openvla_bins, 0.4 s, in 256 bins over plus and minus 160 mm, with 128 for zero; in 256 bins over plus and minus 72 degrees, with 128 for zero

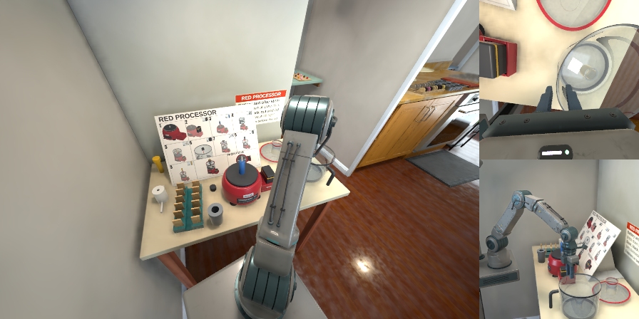R 318 -6 814, 4 73 68, 82 -42 40, 26. Base. Camera 684, 0 -75 -66

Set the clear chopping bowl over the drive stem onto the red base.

129 141 140 128 128 128 60 128 128 128
